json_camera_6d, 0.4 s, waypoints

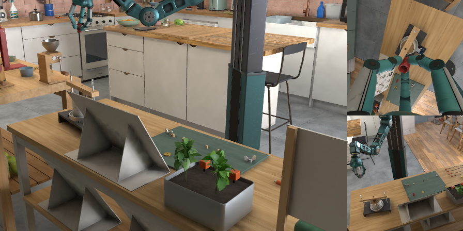R -432 -405 1832, -23 95 21, 78 5 63, 16, tips 0 -15 152, 14 8 152, -16 9 152. Base. Camera 713, 0 -94 -34
{"arm": {"position": [-0.432, -0.405, 1.832], "rotation": [-0.585, -0.314, 0.748, 0.777, 0.049, 0.628], "gripper": 0.016, "thumb": [0.000, -0.015, 0.152], "index": [0.014, 0.008, 0.152], "middle": [-0.016, 0.009, 0.152]}, "base": [0.000, 0.000, 0.000]}

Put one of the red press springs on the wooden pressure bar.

{"arm": {"position": [-0.495, -0.444, 1.845], "rotation": [-0.538, -0.322, 0.779, 0.813, 0.048, 0.581], "gripper": 0.001, "thumb": [0.000, -0.012, 0.150], "index": [0.002, 0.006, 0.146], "middle": [-0.003, 0.004, 0.145]}, "base": [0.000, 0.000, 0.000]}
